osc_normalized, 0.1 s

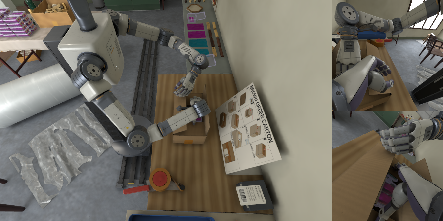R 543 -174 901, 1 0 -100, 3 100 0, 96, tips 15 -36 106, 21 130 107, 4 130 108, -13 131 104, -31 125 83. L 440 -60 981, -70 2 -71, 3 100 0, 20, tips 15 -30 124, 21 -64 125, 4 -64 126, -13 -65 122, -26 -68 109. Base. Camera 428 -713 1719, -5 56 -82, 100 2 -5

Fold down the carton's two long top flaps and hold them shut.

[0.000, 0.000, 0.000, 0.000, 0.000, 0.000, -1.00, 0.000, 0.000, 0.000, 0.000, 0.000, 0.000, 0.000, 0.000, 0.000, 0.000, 0.000, 0.000, 0.000, 0.000, 0.000, 0.000, 0.000, 0.000, -0.001, -0.002, -0.003, 0.59, 0.000, 0.000, 0.000, 0.000, 0.000, 0.000, 0.000, 0.000, 0.000, 0.000, 0.000, 0.000, -0.011, 0.004, 0.003, 0.000, 0.000, 0.000]
